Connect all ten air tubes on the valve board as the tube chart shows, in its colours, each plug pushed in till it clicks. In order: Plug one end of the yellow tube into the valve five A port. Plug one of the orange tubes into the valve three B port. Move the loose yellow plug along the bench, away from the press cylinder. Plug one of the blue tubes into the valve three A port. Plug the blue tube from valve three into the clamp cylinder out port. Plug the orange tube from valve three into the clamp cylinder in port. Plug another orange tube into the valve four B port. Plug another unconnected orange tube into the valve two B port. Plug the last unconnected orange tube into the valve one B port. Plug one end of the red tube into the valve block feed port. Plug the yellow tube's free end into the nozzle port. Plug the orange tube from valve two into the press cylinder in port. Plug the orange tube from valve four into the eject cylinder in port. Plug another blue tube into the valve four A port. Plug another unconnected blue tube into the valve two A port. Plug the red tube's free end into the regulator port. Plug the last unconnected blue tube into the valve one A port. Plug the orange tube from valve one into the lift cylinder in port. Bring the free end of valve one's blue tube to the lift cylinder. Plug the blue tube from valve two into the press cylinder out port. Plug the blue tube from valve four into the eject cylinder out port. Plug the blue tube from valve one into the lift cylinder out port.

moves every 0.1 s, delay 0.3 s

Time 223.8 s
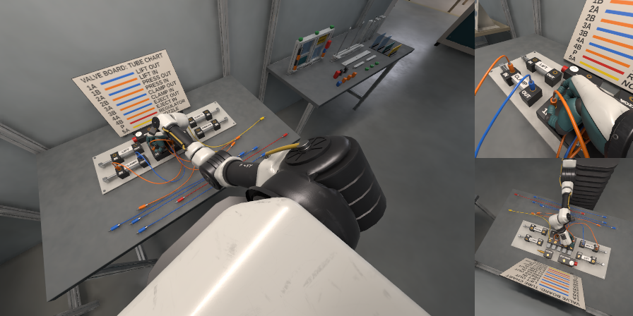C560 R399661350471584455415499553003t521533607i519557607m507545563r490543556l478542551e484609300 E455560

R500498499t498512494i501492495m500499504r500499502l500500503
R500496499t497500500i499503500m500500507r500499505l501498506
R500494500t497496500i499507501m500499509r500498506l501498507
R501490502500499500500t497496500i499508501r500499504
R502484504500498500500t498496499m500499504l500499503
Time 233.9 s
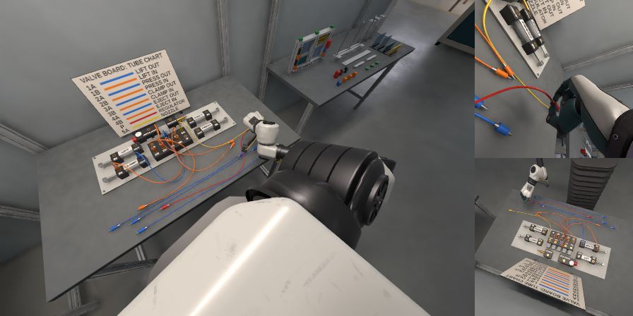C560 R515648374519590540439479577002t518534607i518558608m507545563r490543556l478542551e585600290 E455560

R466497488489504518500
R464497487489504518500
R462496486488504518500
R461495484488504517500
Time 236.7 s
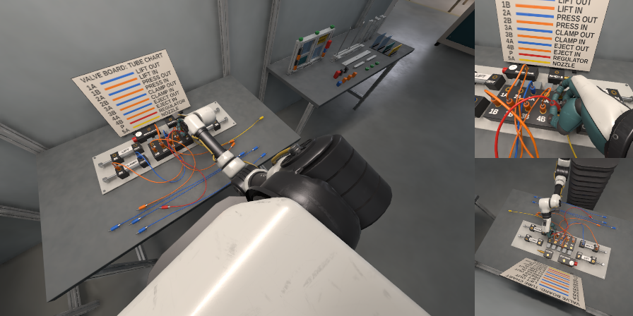C560 R429653371450584478458499591002t516534606i519557609m507546562r490543556l478542551e508622293 E455560

hold
R499500499499500500500t503517491
R499502499498500503500t502516492i503485490
R498503499497500506500
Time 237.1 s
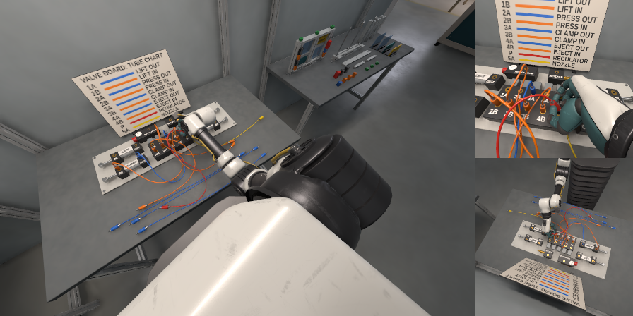C560 R429653371450584478458499591002t517534606i518557609m507546563r490543556l478542551e508622293 E455560

R498505498496500509500t502515492i503486491
R498505498495500509500t503514493
R499506499
R499506500t503513493
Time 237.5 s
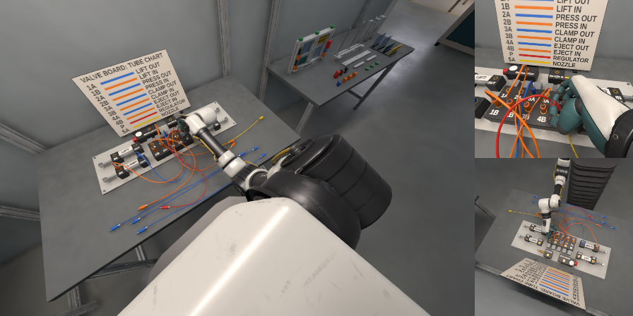C560 R429653371446581476459499591001t516535606i519557609m507546563r490543556l478542551e510623294 E455560

R500506500
R502506500
R504504502
R505503503i503487492
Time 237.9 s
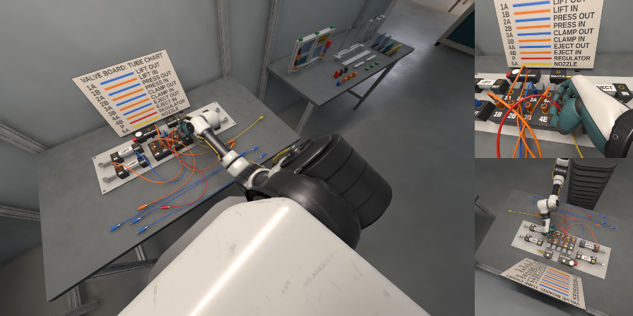C560 R428655371441576474459499591002t517534607i518557609m507546563r490543556l478542551e512623294 E455560

R507503503500499496500
R509504503502499493500
R508506502503500490500
R505508501503500490500
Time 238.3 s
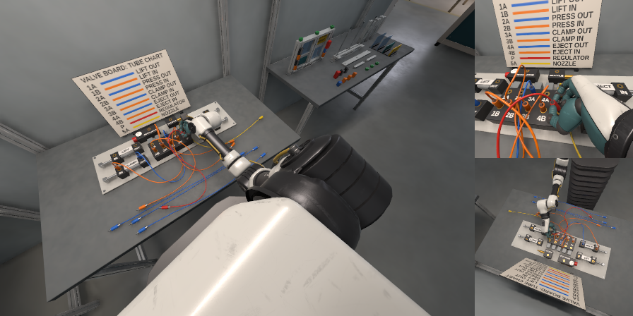C560 R430655372440576474459499591002t518534607i518557609m507546563r490543556l478542551e514623295 E455560

R503508499502500492500
hold
hold
hold
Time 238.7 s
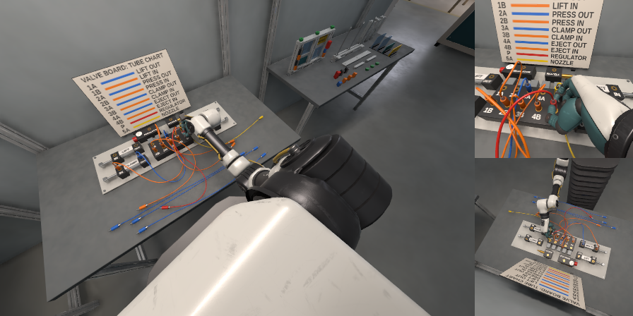C560 R432657373449583478459499591003t521534607i518557609m507546563r490543556l478542551e512622295 E455560

hold
hold
hold
hold
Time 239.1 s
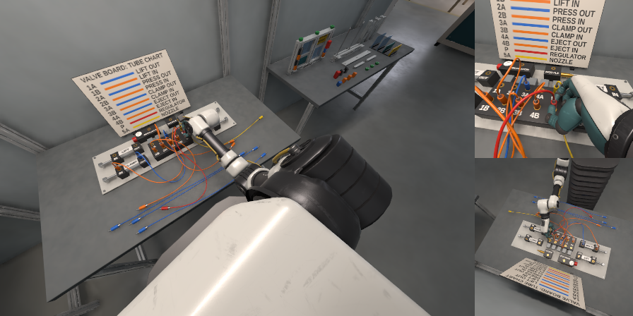C560 R432657373450584478459499591003t520534607i518557609m507546563r490543556l478542551e511623295 E455560

hold
hold
hold
hold
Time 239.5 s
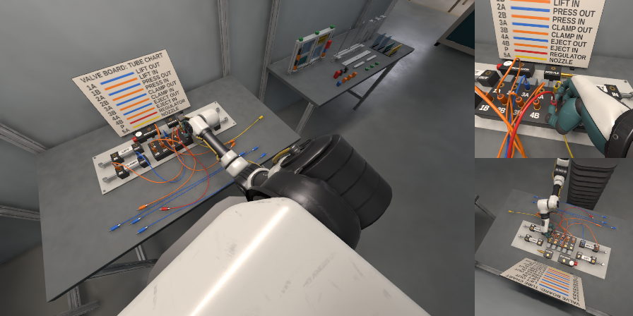C560 R432657373450584478459499591003t520534607i518557609m507546563r490543556l478542551e511623295 E455560

hold
hold
hold
Rt499516491i503485490
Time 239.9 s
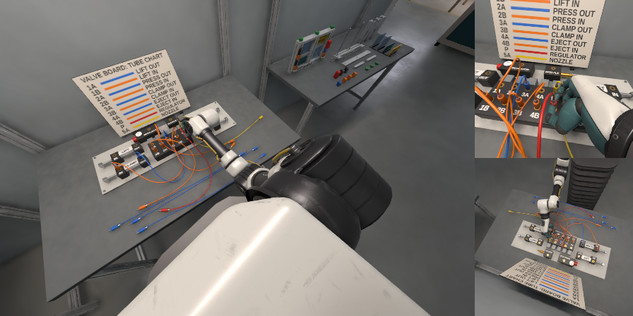C560 R432657373450584478459499591003t520534607i518557609m507546563r490543556l478542551e511623294 E455560

R500504498t500522487i505480485
R500507498t500523486i505479485
R500510498
R501513498
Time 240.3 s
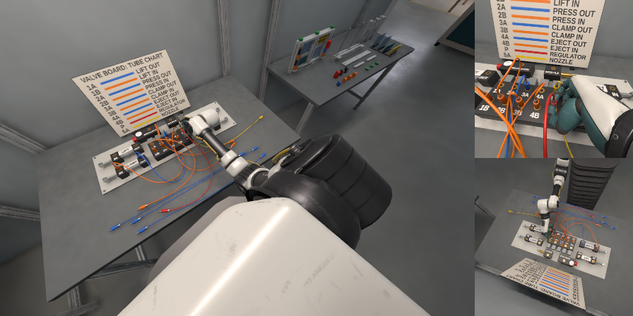C560 R432657373450584478459499591003t521534607i519557609m507546563r490543556l478542551e511623294 E455560

R501515497
R501517497
R501518497
R501518497
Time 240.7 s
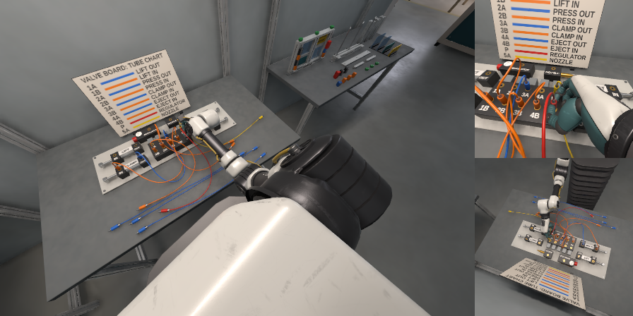C560 R432658373449584479459498591002t521534606i518557608m507546563r490543556l478542551e511623295 E455560

R501518496
hold
hold
Rt497515491i503485490
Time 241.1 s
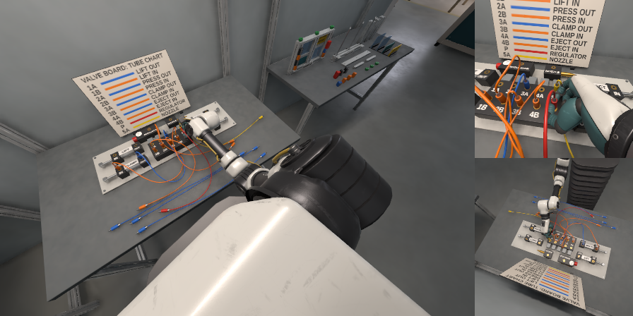C560 R431660374449584479459498591001t523536605i518557608m507546563r490543556l478542551e510623295 E455560

R506508500
Rt498516490i504484489
hold
hold
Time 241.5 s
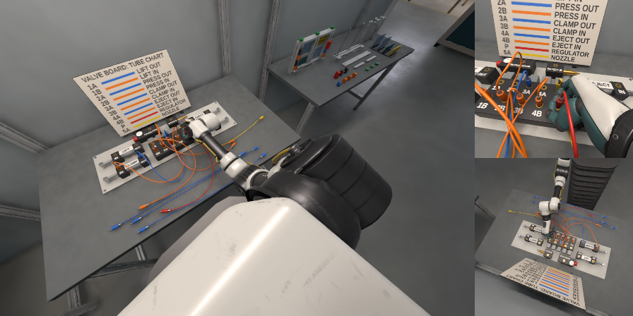C560 R431661373449584479459498591000t523541604i520552606m507546562r490543556l478542551e511623294 E455560

Rt498516489i504483488
hold
R504504500t497513492i503487491m500499501r500500501l500500501
R500500500t497502498i501499497m500497504r500497503l501498503
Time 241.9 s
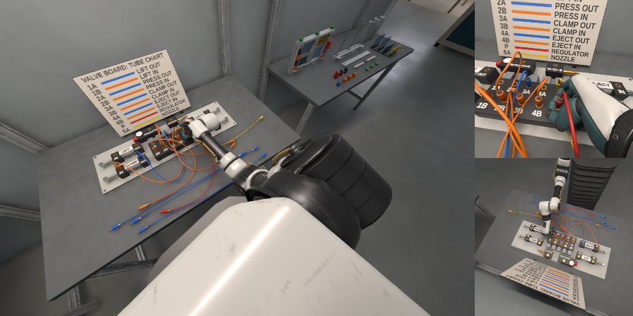C560 R431661373450584479459498591000t523542604i519551606m507546562r490543556l478542551e511623294 E455560

R499498500t495491502i499510501m499499509r500497506l501497505
R499498500t495488503i498514501m499499511r500499505l500499504
R500496500t494487503i498515501m500501510r500500504l500499503
R499494500t495491502i498511501m500501507r500500502
R499491500501500497500t498497500i499507501m500500502r500500502l500500502
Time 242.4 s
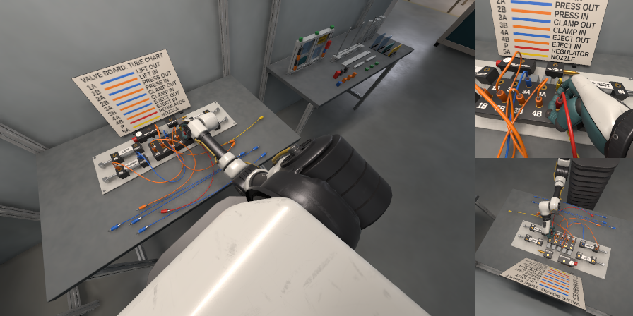C560 R430661372450584478459499591000t522537606i519555606m506543568r490540560l479539555e510623294 E455560

R499488500503500493500t500501499i499505501m500500499r500500502l501500502
R499487499506499488500r500500502
R499487499508499484500t501502499i499502501r500500502l501500502
R499487500508499483500i499500501l500500501
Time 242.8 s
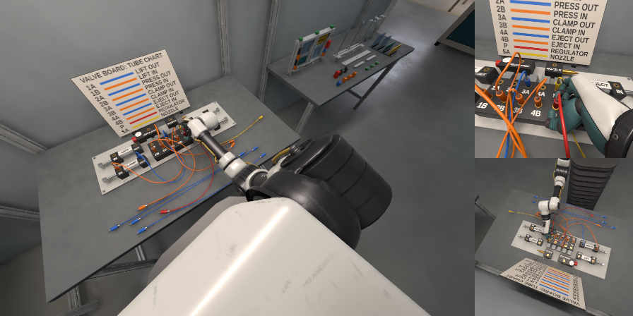C560 R431660372453585479459500591013t517527608i517567607m506544576r490540563l478539558e508622293 E455560

R499486500507500485500
R500488499505500490500i500498500
R501489499i500498500
R501492499i500497500
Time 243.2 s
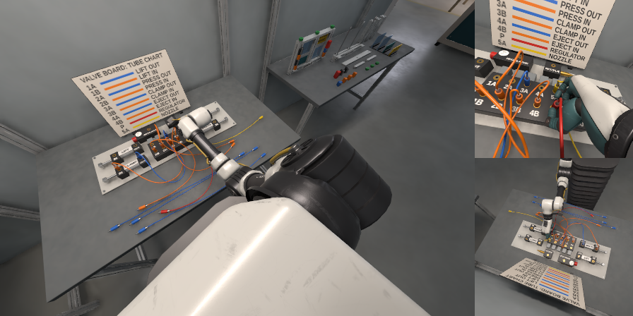C560 R432657372471595486459501591012t518529606i517569608m506544574r490540566l479539560e501621291 E455560

R501495499501499500500
Ri500498499
hold
R499498499i500499499
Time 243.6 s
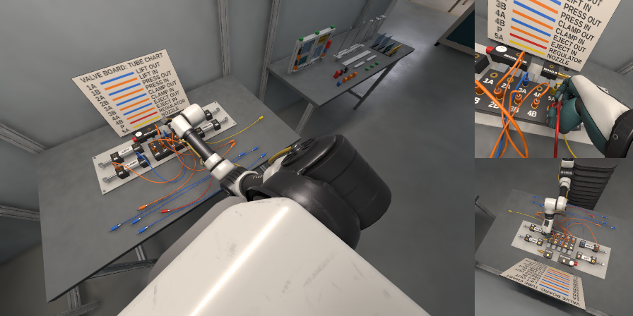C560 R433654372476597489459500591010t518529606i517566609m506544574r490540566l479539560e500621291 E455560

Rt500504500i501495500
hold
Rt500504500i501495500
Rt500499500i501495500
Rt499497500i500495500
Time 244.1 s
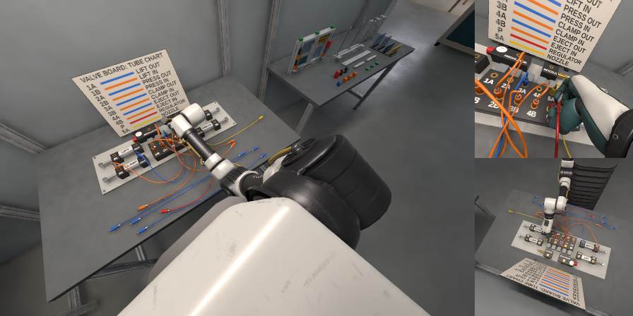C560 R433654372477597489459500591007t518531606i518562608m506544574r490540566l479539560e500621291 E455560

Ri500495500
Rt500498500i500495500
Ri500495500
Ri501495499
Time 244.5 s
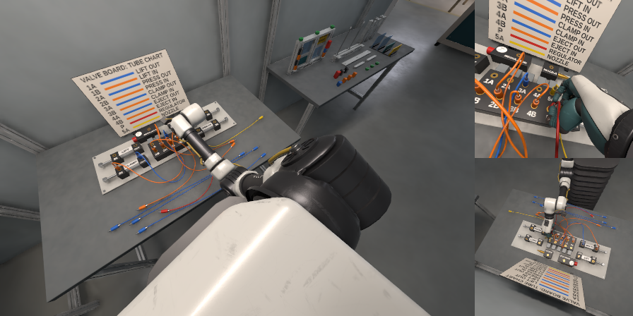C560 R433654372476597489459500591004t517531607i519556608m506544574r490540566l479539560e500621291 E455560

Ri500498499
Rt500505498i501496497
Rt501512495i502490493m500500497r500500498l500501498
Rt502518491i504484489r500500497l501500497
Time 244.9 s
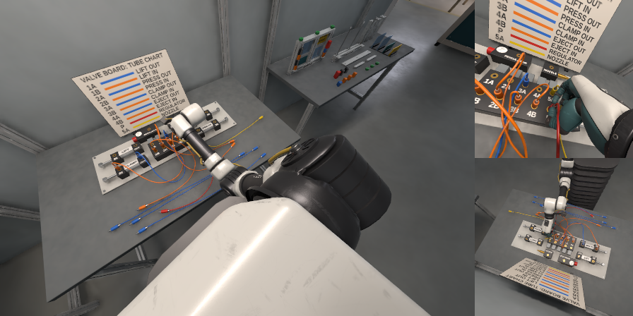C560 R433654372476597489458500591003t518530606i519552608m506544574r490540566l479539560e500621291 E455560

Rt502519490i504482487m500500497l501500497
Rt502514492i503485490m500500497r500500497l501501497
Rt502516491i504483488m500500497r500500497l501501497
Rt502518489i504481486m500500497
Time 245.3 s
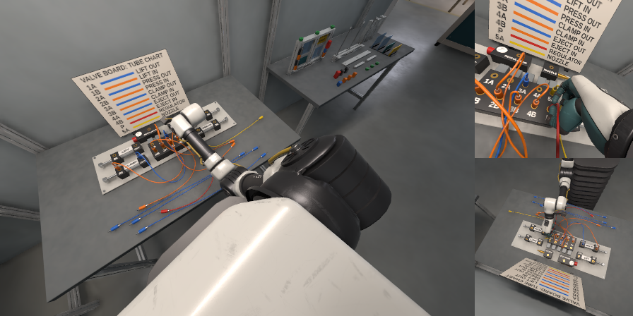C560 R433653372476597489458500591000t518533607i519552608m506544571r490540563l479539557e500621291 E455560

Rt503520487i505479484m500500497r500500497l500500498
Rt503522485i505478482m500500497l500500498
R501502498m500500497r500501497l500500498
R501504498m500500497l500501498
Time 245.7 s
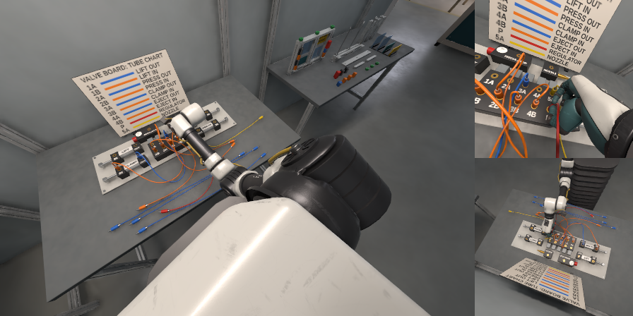C560 R433653373476597489458500591000t517534607i519552609m506544568r490540560l480540554e500620291 E455560

R501506498m500501498
R501509498t503522485m500501498r499501499
R501512498
R501514498
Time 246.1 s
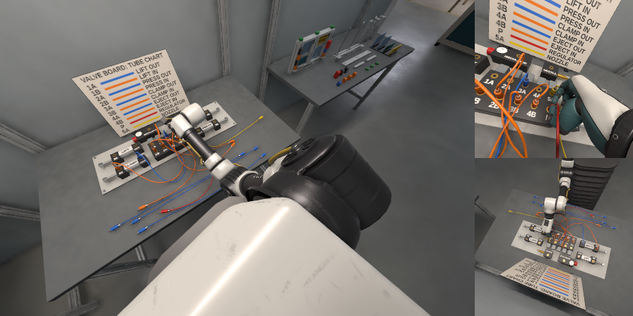C560 R433653373476597490459499591000t517534607i519552609m506544564r490541557l479541552e500621291 E455560

R502515498r500501499l500501500
R502515499t502520487i504482485
R503516499t502519488i504483486r500501499
R503517499
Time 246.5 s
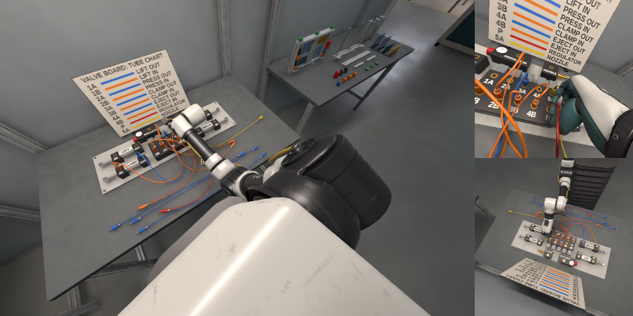C560 R432655373476596490458499591000t518538605i520547606m506545563r490542557l479541551e500621291 E455560

R503516499
hold
hold
R501507499t502518489i504484487
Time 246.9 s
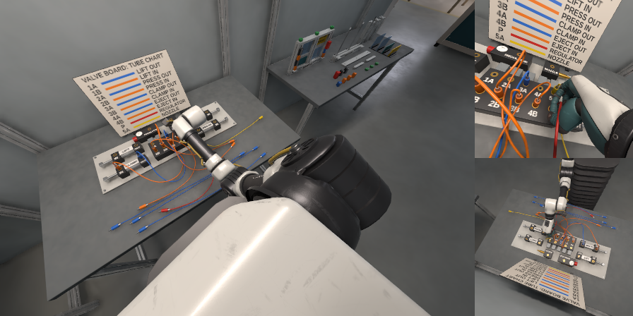C560 R432656374475596491459498591000t519538604i520547605m506545563r490543556l478542551e500621292 E455560

R500499499t501511495i502493494m500499503r500499502l500500501
R499496500t500499501i499508500m500499507r500499503l501498506
R500494500t499492502i497517502m500498508r500499506l501498507
R501490500t499491502i497518502m500500508r500499505l501498506
R502484500t499491502i498515502l500499504
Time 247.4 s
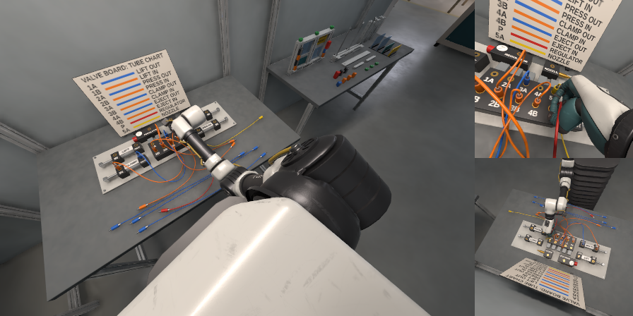C560 R433655372477597489459500591000t518538605i520547606m507544564r490542557l478542552e500621291 E455560

R503476500t500497500i499510501m500500502r500500502l500500502
R507469502m500500502r500500502l500500501
R519467503i500500501r500500502
R534470505i500495500r500500502
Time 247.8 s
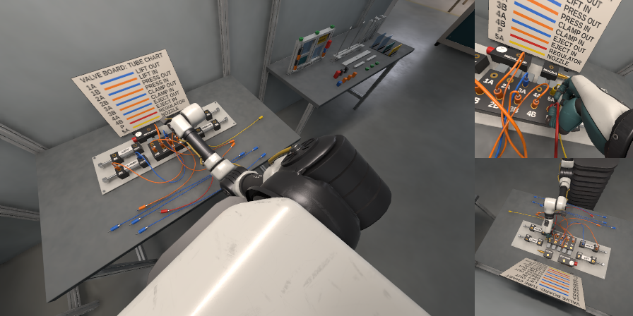C560 R433652373477597489459500591011t517529607i517567608m507544573r490541563l479539559e500620291 E455560

R547481505
R552493505r500499501
R550500504
R544501503i500499500
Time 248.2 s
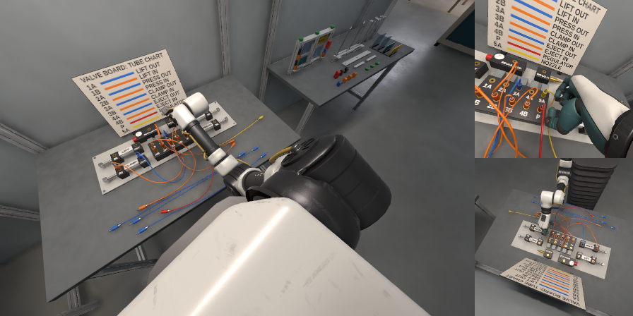C560 R442641374476597490459500591011t518529606i517567608m507543575r490541565l479539560e509621296 E455560

R534501502
R525501501
R513500501
R505499500
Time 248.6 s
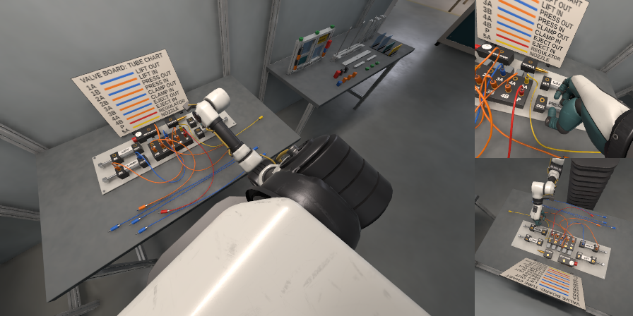C560 R460641376476597490459500591009t518529606i517565608m507543575r490540566l479539560e529622299 E455560

hold
hold
hold
hold
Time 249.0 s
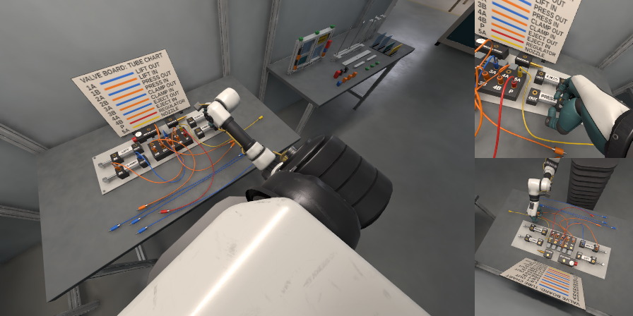C560 R465641377476597489458500591009t518529606i517565608m507543575r490540566l479539560e534621300 E455560

R500499499
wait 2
R500499498 B502500505
B506500519
B511501537
B515501549
B516501551
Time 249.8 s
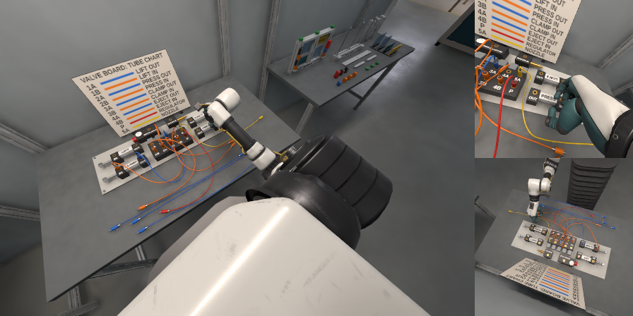C560 R465641377476597489458500591009t518529606i517565608m507543575r490540566l479539560e533621301 E455560

B513500541
B507500523
hold
R504496496
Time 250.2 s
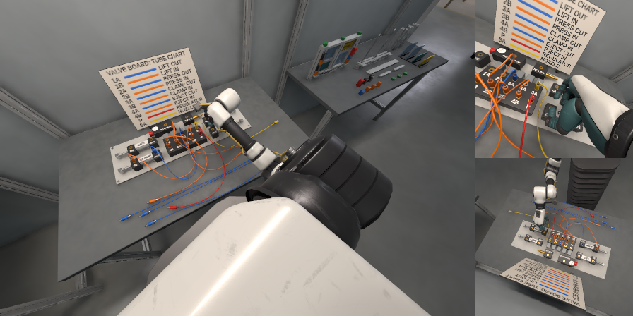C560 R465641376477597489459500591009t518529606i517565608m507543575r490540566l479539560e533621300 E455560

hold
hold
hold
hold
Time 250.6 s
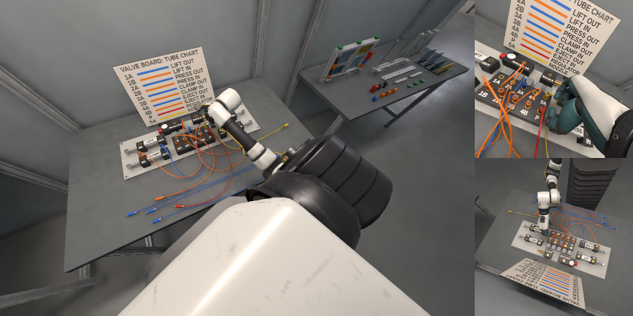C560 R466641376476597490458500591009t518529606i517565608m507543575r490540566l479539560e535621300 E455560

hold
hold
hold
R510493501503500497500
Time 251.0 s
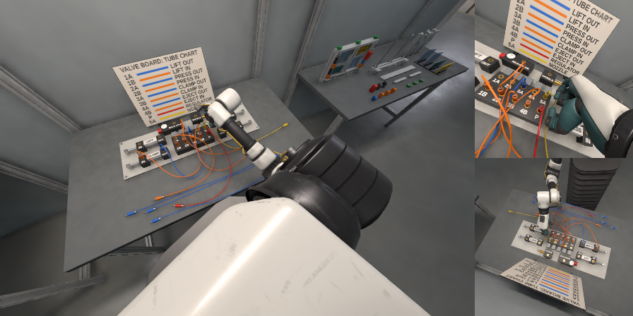C560 R466641376477597489459500591009t518529606i517565608m507543575r490540566l479539560e535621300 E455560

R521488503506501494500
R535486506509503490500
R544489508510505487500
R551493510511507485500
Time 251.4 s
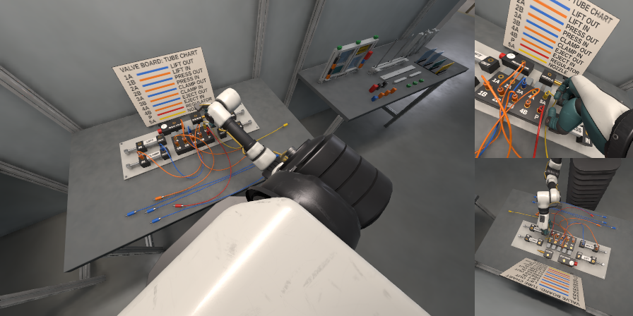C560 R468640377479597491459499591009t518529606i517565608m507543575r490540566l479539560e538620301 E455560

R553496510511508484500
R552499509511507483500
R550500509511506481500
R548501509510505480500
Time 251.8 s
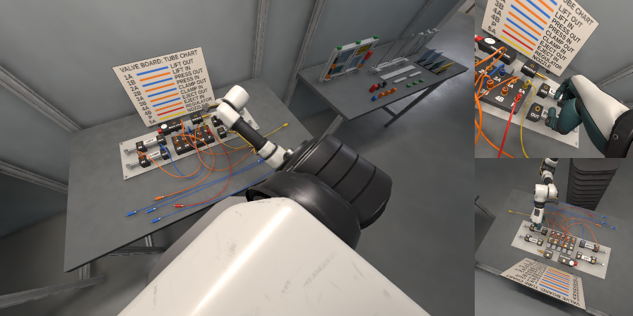C560 R486637381495600506465493593009t518529606i517565608m507543575r490540566l479539560e551617301 E455560

R548502510509504480500
R547503510507503479500
R546504510506501479500
R545505509504500478500
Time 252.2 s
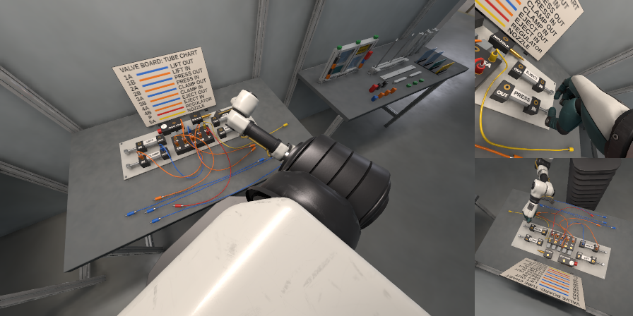C560 R506637385521596519470488595009t518529606i517565608m507543575r490540566l479539560e562613300 E455560

R546506509503499478500
R547509509502498478500
R549512510500496479500
R551518511498495482500
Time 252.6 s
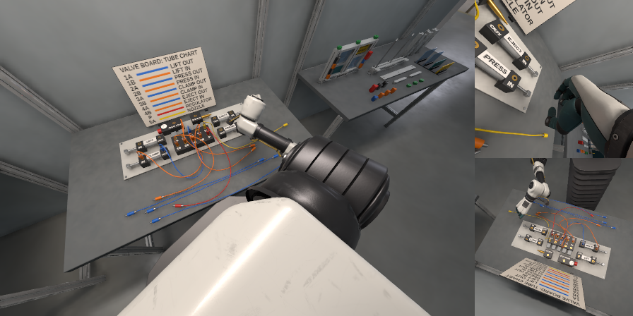C560 R526639390547585525468490594009t518529606i517565608m507543575r490540566l479539560e570607300 E455560

R552523511497494486500
R551529510497491493500
R547532509497488499500
R540534508497488506500
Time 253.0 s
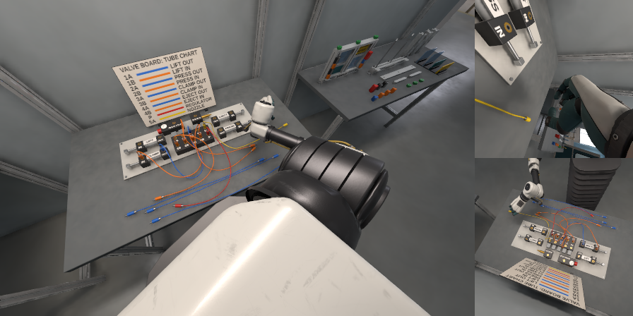C560 R546644394566570527461500592009t518529606i517565608m507543575r490540566l479539560e580598301 E455560

R530532506497492511500
R519525504497496512500
R510517502498500509500
R503508500499501505500
